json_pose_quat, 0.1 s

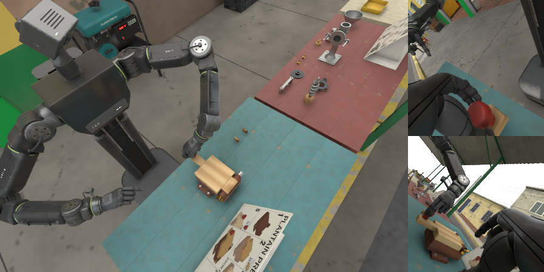R 430 -136 175, 31 59 -74, 35 66 67, 37, tips 13 5 105, 13 73 106, 5 37 62, -8 34 56, -18 33 50. L 446 154 114, 0 3 -100, 34 94 3, 42, tips 13 -12 105, 20 -66 105, 5 -66 105, -8 -34 53, -18 -33 47. Base. Camera 833 -83 923, -42 34 -84, 74 67 -9
{"right": {"position": [0.430, -0.136, 0.175], "rotation": [0.085, 0.226, 0.906, 0.348], "gripper": 0.037, "thumb": [0.013, 0.005, 0.105], "index": [0.013, 0.073, 0.106], "middle": [0.005, 0.037, 0.062], "ring": [-0.008, 0.034, 0.056], "little": [-0.018, 0.033, 0.050]}, "left": {"position": [0.446, 0.154, 0.114], "rotation": [0.002, -0.173, -0.985, -0.014], "gripper": 0.042, "thumb": [0.013, -0.012, 0.105], "index": [0.020, -0.066, 0.105], "middle": [0.005, -0.066, 0.105], "ring": [-0.008, -0.034, 0.053], "little": [-0.018, -0.033, 0.047]}, "base": [0.000, 0.000, 0.000]}

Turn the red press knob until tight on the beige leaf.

{"right": {"thumb": [0.013, 0.006, 0.105], "index": [0.013, 0.073, 0.105]}, "left": {"position": [0.445, 0.153, 0.115], "rotation": [-0.002, 0.127, -0.992, -0.007], "index": [0.020, -0.067, 0.105], "ring": [-0.008, -0.034, 0.055], "little": [-0.018, -0.033, 0.048]}}
